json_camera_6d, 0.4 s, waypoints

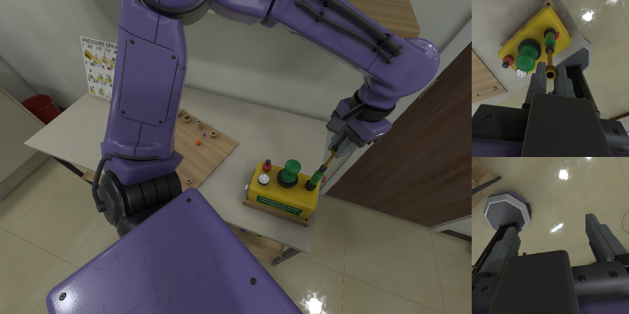R 652 365 94, 0 56 83, 67 62 -42, 94. L 250 -20 470, 1 56 83, 36 77 -52, 15. Base. Head 48 56. Camera 747, 0 -56 -83
{"right": {"position": [0.652, 0.365, 0.094], "rotation": [0.744, -0.554, 0.374, 0.669, 0.616, -0.417], "gripper": 0.094}, "left": {"position": [0.250, -0.020, 0.470], "rotation": [0.934, -0.299, 0.194, 0.356, 0.774, -0.524], "gripper": 0.015}, "base": [0.000, 0.000, 0.000], "head": [0.839, 0.977]}

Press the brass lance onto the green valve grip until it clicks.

{"right": {"position": [0.652, 0.365, 0.094], "rotation": [0.744, -0.554, 0.374, 0.669, 0.616, -0.417], "gripper": 0.094}, "left": {"position": [0.251, -0.015, 0.478], "rotation": [0.934, -0.297, 0.197, 0.356, 0.769, -0.530], "gripper": 0.000}, "base": [0.000, 0.000, 0.000], "head": [0.839, 0.977]}
